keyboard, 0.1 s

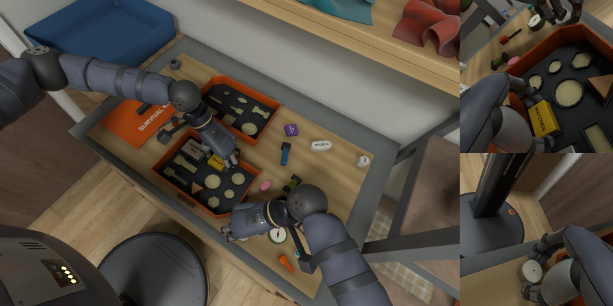R 61 611 83, 0 100 0, -99 0 -13, 33, tips 15 23 124, 24 70 125, 6 70 125, -10 40 66, -21 39 60. L -10 604 283, -2 100 0, -84 -1 55, 50, tips 15 -14 125, 24 -79 126, 6 -80 125, -10 -41 58, -22 -41 52. Base. Camera 642, 4 89 46, 100 -4 0

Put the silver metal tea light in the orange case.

R> x4 thumb 0 -4 0 index 0 3 0 middle 0 -2 0 L> r5 z3 ring 0 0 2 little 0 0 2
